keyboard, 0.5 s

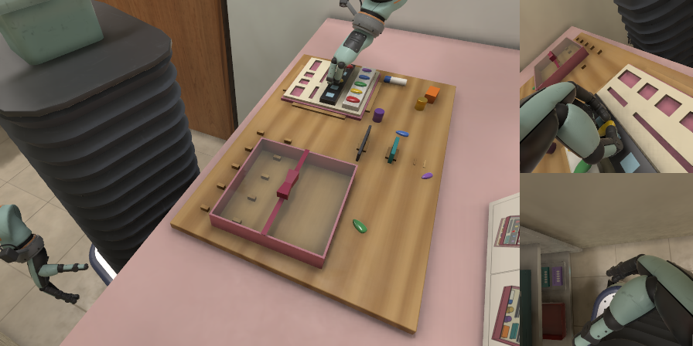R -427 704 312, 88 47 -3, -44 80 -41, 81, tips 13 -10 103, 18 89 104, 3 90 105. L 159 412 655, -12 98 16, 55 -7 83, 4, tips 15 -27 90, 16 -48 92, 5 -38 54. Base. Camera 1255, -2 74 67, 100 2 0

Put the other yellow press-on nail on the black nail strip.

L> d7 w14 q2 x3
